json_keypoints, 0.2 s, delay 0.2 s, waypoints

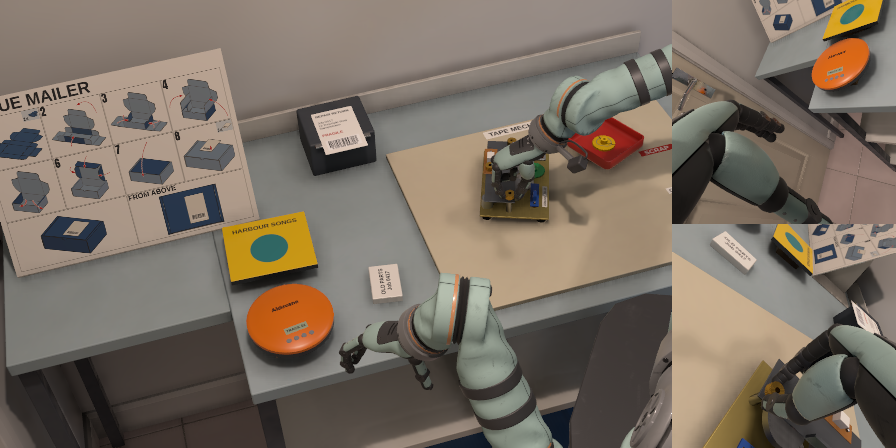R 372 -384 66, -1 1 -100, 97 26 -1, 2, tips 11 29 104, 13 51 106, 6 36 54. L 392 102 194, 0 0 -100, -100 0 0, 81, tips 13 10 103, 18 -89 104, 3 -89 105. Base. Camera 83 775 1222, 33 -62 -71, -92 -40 -8
{"right": {"points": [373.3, -385.2, 186.2, 361.4, -386.7, 66.3, 383.2, -381.0, 66.2], "thumb": [11.3, 28.7, 104.4], "index": [12.9, 51.1, 105.6], "middle": [5.9, 36.5, 54.0]}, "left": {"points": [392.2, 101.4, 313.6, 341.6, 101.7, 193.8, 442.2, 101.6, 193.5], "thumb": [12.8, 10.3, 103.3], "index": [17.8, -89.0, 104.3], "middle": [3.4, -89.5, 105.3]}, "base": [0.0, 0.0, 0.000]}

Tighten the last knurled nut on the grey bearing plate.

{"right": {"points": [372.8, -385.5, 186.9, 364.8, -380.0, 66.9, 381.8, -390.5, 67.0], "thumb": [14.5, 38.2, 101.8], "index": [14.6, 40.1, 101.9], "middle": [5.8, 36.4, 54.5]}, "left": {"points": [391.7, 102.2, 313.5, 341.3, 102.4, 193.5, 441.9, 102.3, 193.5]}, "base": [0.1, 0.1, 0.001]}
